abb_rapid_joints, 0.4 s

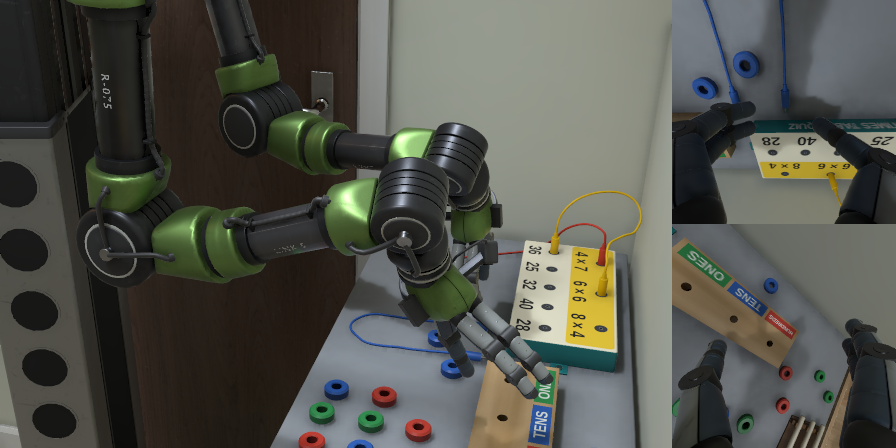R joints 20 -11 122 25 -105 39, 466 -315 141, 58 -21 -79, 35 -81 47, 126, tips 0 -75 146, 12 74 147, -12 74 147. L joints -38 11 88 140 101 100, 491 -10 71, 11 -7 -99, 39 92 -2, 58, tips 0 39 136, 12 -37 137, -12 -37 137. Torso joints 695. Base. Camera 294 -1109 713, -1 90 -44, 100 1 0
T_ROB_R: MoveAbsJ [20.5,-10.8,122.3,25.5,-104.9,39.2], vmax, fine, tool0;
T_ROB_R: g_MoveTo 126.1;
T_ROB_R: Set_thumb [0.0,-74.9,145.6];
T_ROB_R: Set_index [11.5,73.7,146.7];
T_ROB_R: Set_middle [-11.5,73.7,146.7];
T_ROB_L: MoveAbsJ [-38.1,11.3,88.1,139.9,101.1,100.4], vmax, fine, tool0;
T_ROB_L: g_MoveTo 58.3;
T_ROB_L: Set_thumb [0.0,38.6,136.2];
T_ROB_L: Set_index [11.5,-36.8,137.3];
T_ROB_L: Set_middle [-11.5,-37.0,137.3];
Set_torso [694.5];
Set_base [0.0,0.0,0.0];

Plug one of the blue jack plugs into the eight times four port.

T_ROB_R: Set_index [11.5,73.6,146.8];
T_ROB_R: Set_middle [-11.5,73.6,146.8];
T_ROB_L: MoveAbsJ [-37.6,17.4,77.6,142.0,108.0,106.0], vmax, fine, tool0;
T_ROB_L: g_MoveTo 58.7;
T_ROB_L: Set_thumb [0.0,38.6,136.1];
T_ROB_L: Set_index [11.5,-36.8,137.8];
T_ROB_L: Set_middle [-11.5,-38.0,137.4];
